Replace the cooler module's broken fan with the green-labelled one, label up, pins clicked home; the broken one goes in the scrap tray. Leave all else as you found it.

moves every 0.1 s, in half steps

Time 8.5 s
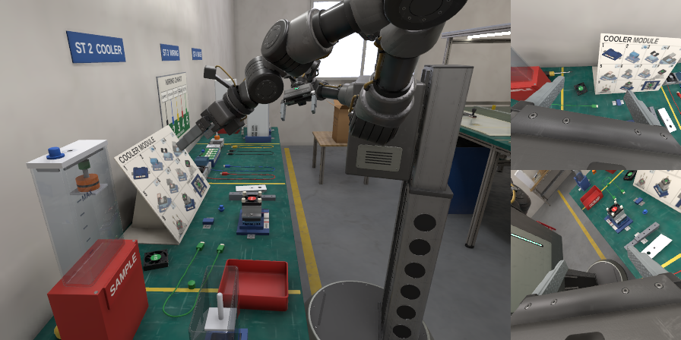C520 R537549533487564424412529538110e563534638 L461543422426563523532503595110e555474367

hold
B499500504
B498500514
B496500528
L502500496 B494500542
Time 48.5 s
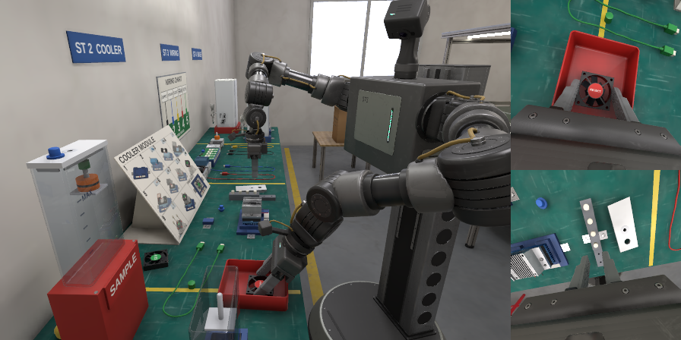C520 R497600511500600500504500600025e502507567 L498621390443582505509500600059e573536342

hold
hold
hold
L500496500
L503478501
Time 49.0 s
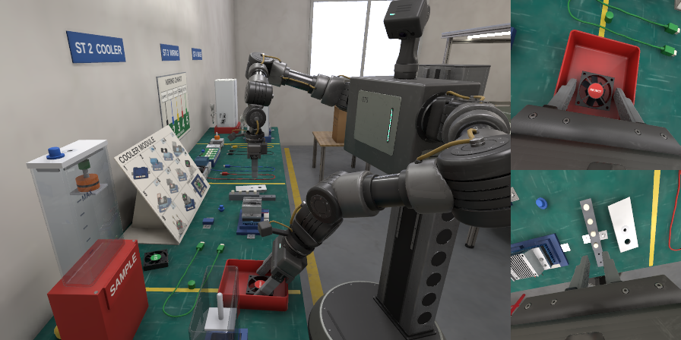C520 R497600511500600500504500600025e502507567 L498621390443582505509500600070e573536342

L507456500
L510432501
L512418499e512444497
L513402501
L507398503499498498510
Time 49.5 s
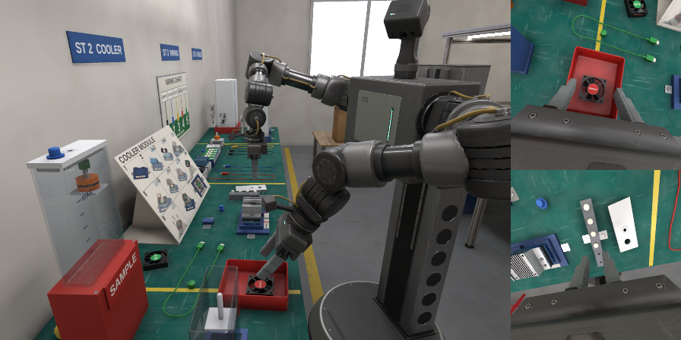C520 R497600511500600500504500600025e502507567 L501604390442582505509500600070e577525340

L474422515499494496500
L435458529501490494500
L407490541500488493500
L397506545500486493500e397482581
L397512547500486493500
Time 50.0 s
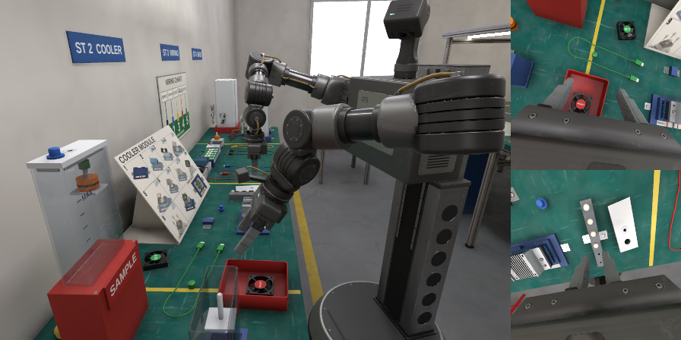C520 R496601511500600500504500600025e502507566 L485594397446584501501499600080e561517352

L399514546499484496500
L400516548499484496500
L400518548499482496500
L400524548499482496500
L401526550499482498500
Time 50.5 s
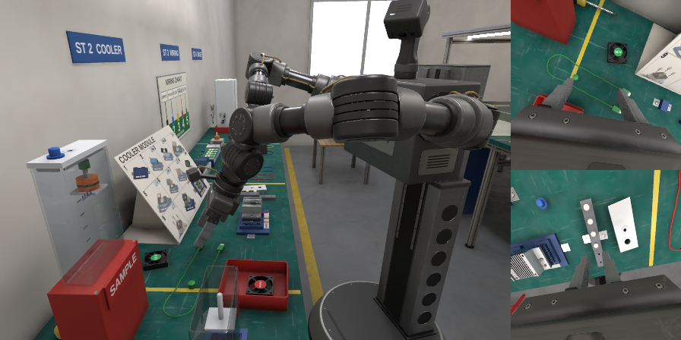C520 R497600511500600500504500600025e502507566 L460599409451587494487499599080e540520376

L404530547497482499500
L409534547498482501500
L423532539499484503500
L442524529499488503500
L467512515
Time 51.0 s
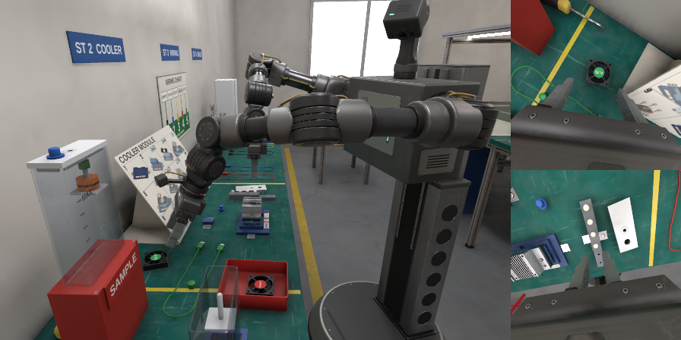C520 R496601511500600500504500600025e502507566 L440606419453587487474500596080e527530405

hold
hold
hold
hold
hold
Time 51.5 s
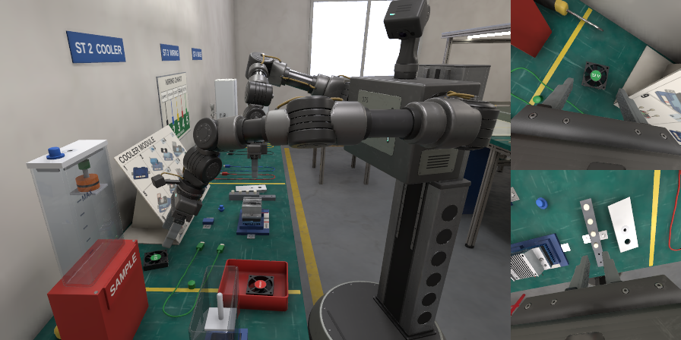C520 R497601511500600500504500600025e502507566 L438607420452587486473500596080e527531408

hold
hold
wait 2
L488522496
L474546491
L466562489500498500500
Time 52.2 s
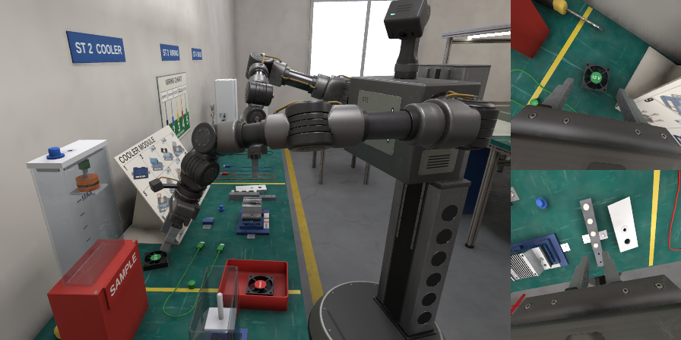C520 R497600511500600500504500600025e502507567 L436611419452587486473500596080e526535412

L466562489e497578593
L471552493e505584598
L476532497499502503500e508564562
L486514500e504532524
hold
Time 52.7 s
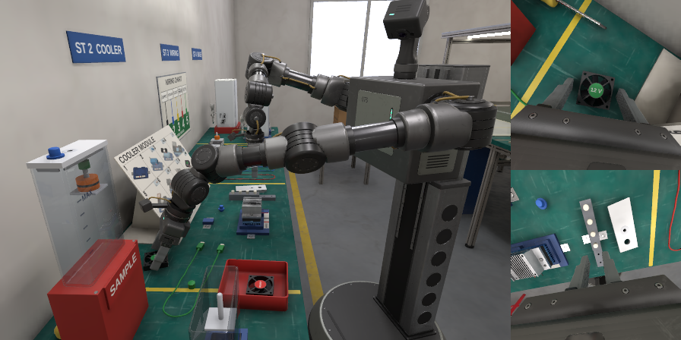C520 R497600511500600500504500600025e502507567 L430621417452587486472500596080e527551428

hold
L498500501500500500460
L501500502500500500460
L501500502500500500460
L499498498500500500460
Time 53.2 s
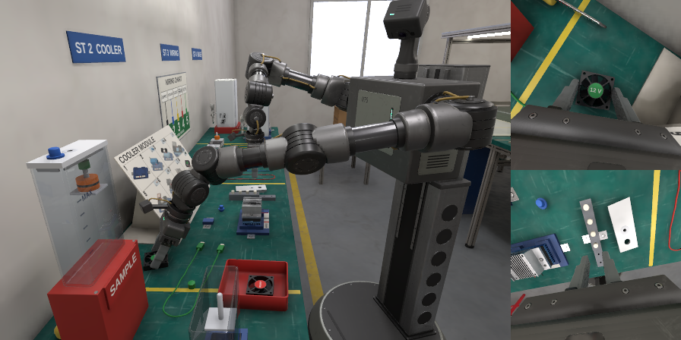C520 R497601511500600500504500600025e502507567 L430622418452587487473500596061e527551428

L499500498498500501490
L500500500500500500490
L501500502500500500490
hold
hold
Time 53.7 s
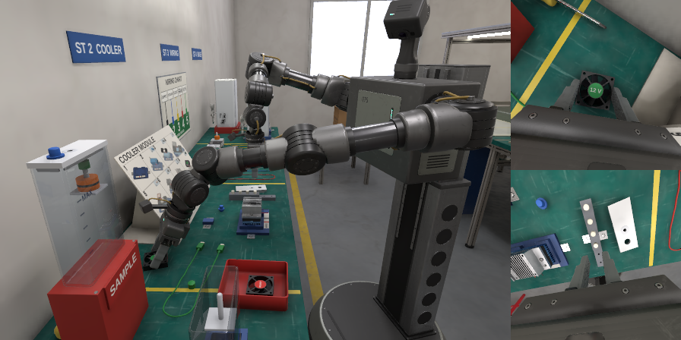C520 R497601511500600500504500600025e502507567 L430622417452587486473500596059e527551429

hold
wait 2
L502476499
L502448499
L499418498
L507408503
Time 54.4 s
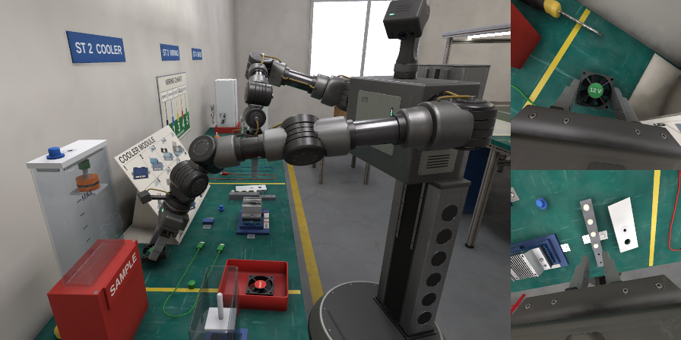C520 R496601511500600500504500600025e502507567 L430614417452586486473500596059e526543425

L528412513498502494500
L554422524497504488500
L578444537497506485500
L589458546499508488500e518416437
L593470556502510492500e522428442
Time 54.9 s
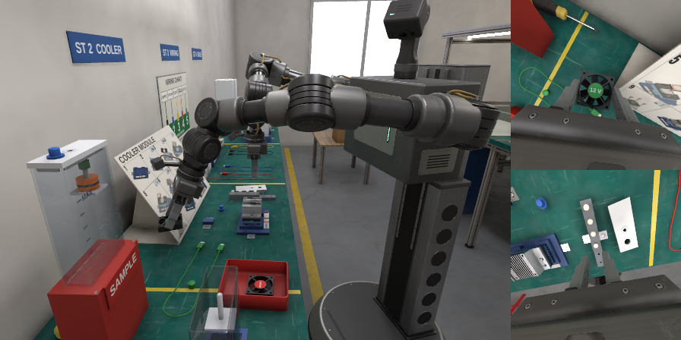C520 R497601511500600500504500600025e502507567 L443596424457589486477504597059e528519411

L592474561502510496500e523434456
L589478565503512498500
L588480566503512498500
L587482569504512499500
L588488571506510501500
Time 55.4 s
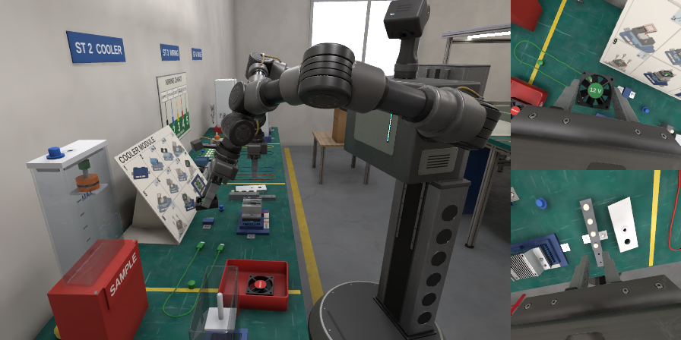C520 R497601511500600500504500600025e502507567 L465590440456590492487502599059e532507402

L588494571506510501500
L589500573504512502500
L587508572502512503500e500486522
L587518572501512504500e496490534
L584526569499512506500e491498544
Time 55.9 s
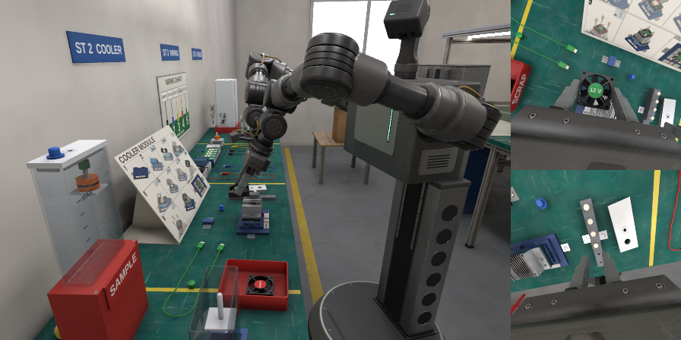C520 R497601511500600500504500600025e502507567 L486590458453588499497499600059e533503405

L578534563499514506500e488506554
L556540544498510504500e487518545
L533544524e487526531
L513530508
hold
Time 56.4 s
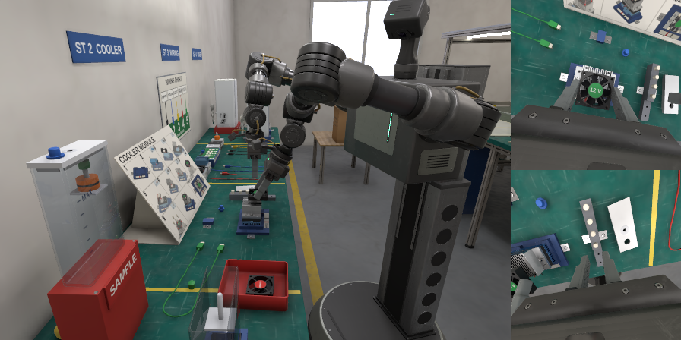C520 R497600511500600500504500600025e502507567 L498599468450587502504500600059e530507415

L500502500
hold
hold
hold
hold
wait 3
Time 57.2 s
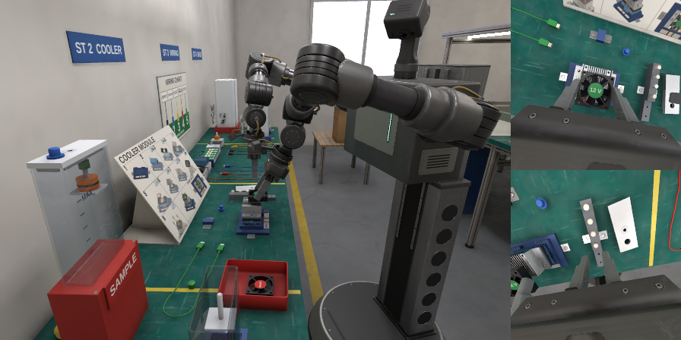C520 R497600511500600500504500600025e502507567 L498599468450587502503500600059e530507415

hold
L490504499
L480510499500502500500
L474512498
L478510500
L488510501
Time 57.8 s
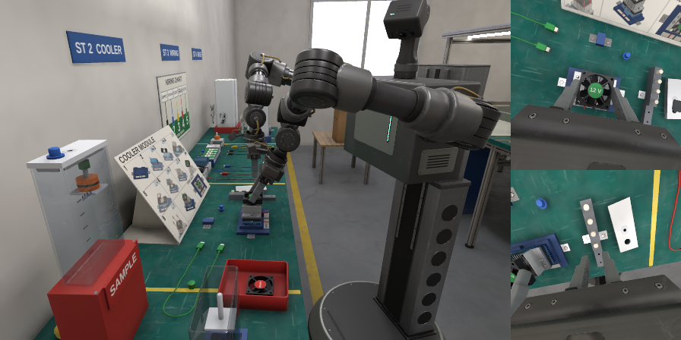C520 R497601511500600500504500600025e502507567 L494601467450587502504500600059e529510414

L496510501
L500510500
L500510500
L500508500
hold
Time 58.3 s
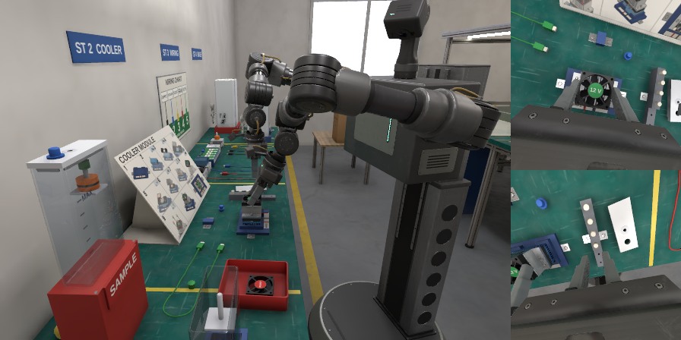C520 R497600511500600500504500600025e502507567 L493604467450587502504500600059e529512414

hold
L503502501500500500517
hold
hold
hold
hold
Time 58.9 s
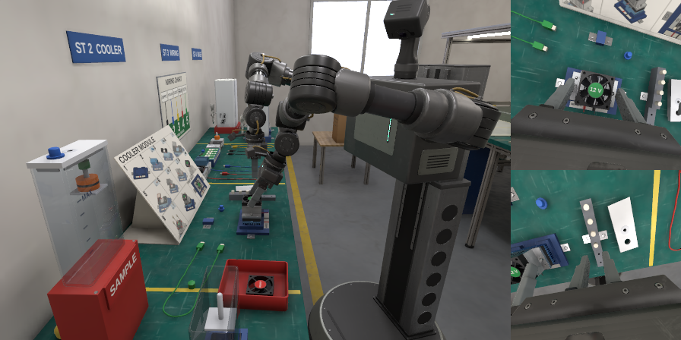C520 R497601511500600500504500600025e502507567 L493604468450587502504500600076e529512414

hold
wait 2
R500522500 L508472494
R500546500 L517450482500502500500
R500566500 L515448447501508504500
R500566500 L508468411502514506500e532476390
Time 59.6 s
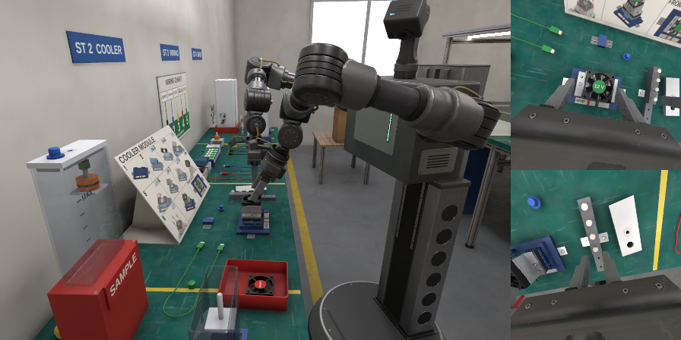C520 R497608511500600500504500600025e500513566 L495597464449586503506500600076e531506409

R501560497 L502478388501516509500
R501546497 L500484385501516509500
R502526499 L499484387501516509500
R501510502 L500484389503516508500
L500484389503516508500
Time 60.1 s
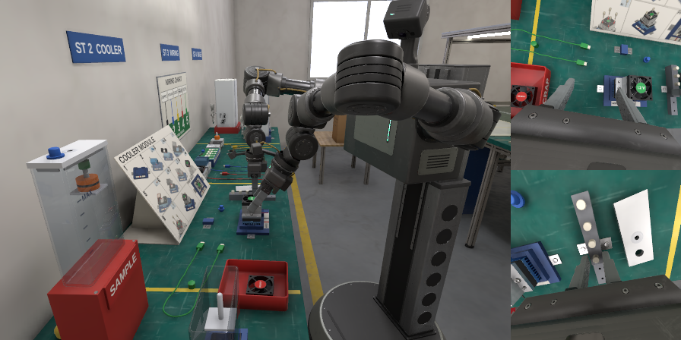C520 R497618511500600500504500600025e498520564 L495592436444582512520500598076e545508373

L500486392503514508500e596530373
L500488411501512509500e585524404
L499490438500510507500e565518435
L499494469
L498498489
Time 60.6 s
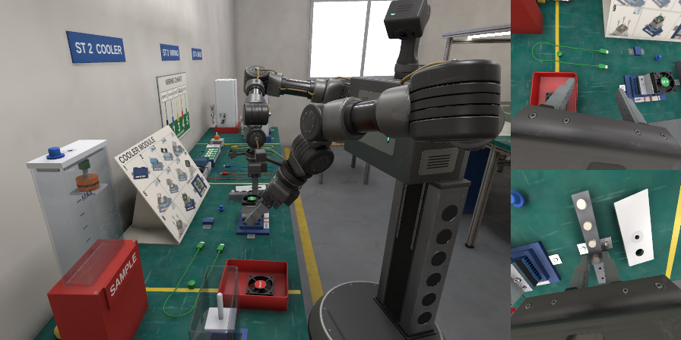C520 R497618511500600500504500600025e498520564 L496589416441579518530500596076e563514352

hold
R500500500500500500476 L500500500
hold
hold
hold
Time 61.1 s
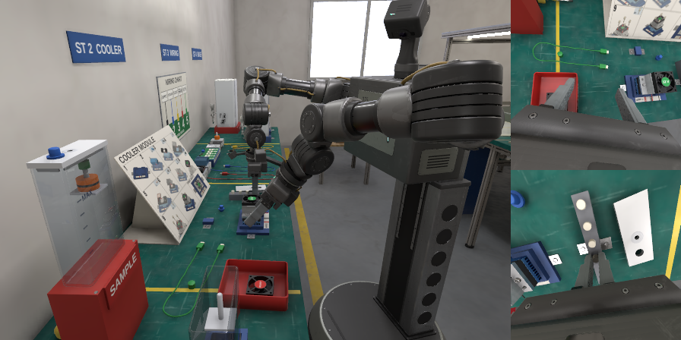C520 R497618511500600500504500600011e498520564 L495589416441579518529500596076e563514351

hold
hold
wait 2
R500488500
R500474500
R500462500
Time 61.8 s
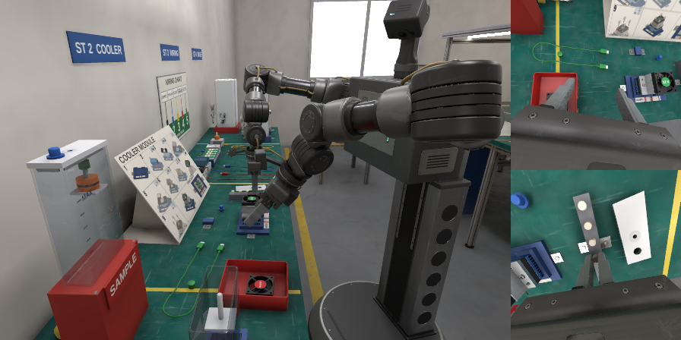C520 R496615511500600500504500600011e499519565 L495589416441579518529500596076e563514352

R500454500e509460506
R500434500
R502416496
R503410476
R505422451
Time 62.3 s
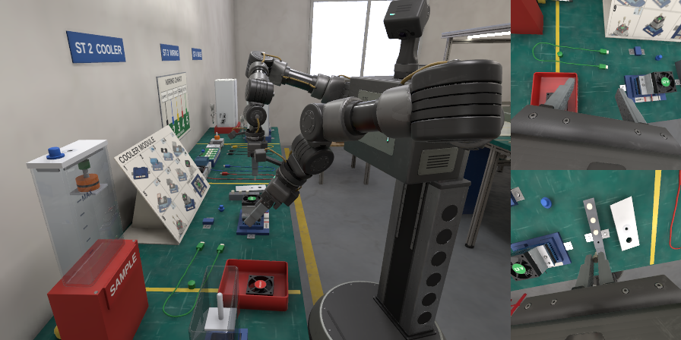C520 R497597508500600500504500600011e502506566 L495589416441579518529501596076e563514352

R505446422
R507470402
R507486392e502488398
R508492393e506492397
R509492395e512496398
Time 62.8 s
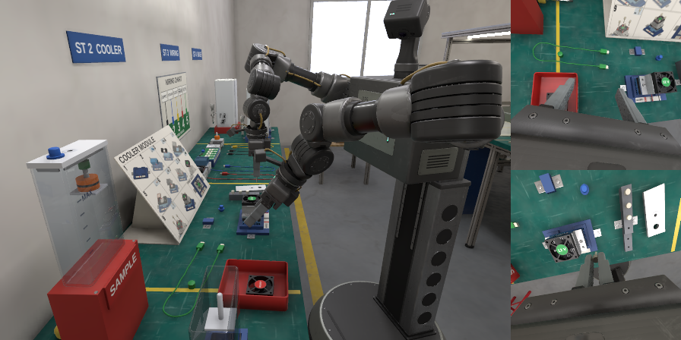C520 R499590484500600501504499600011e503501544 L495589416441579518529500596076e563514352

R509494395
R508496393
R507500402
R505516429
R503530464
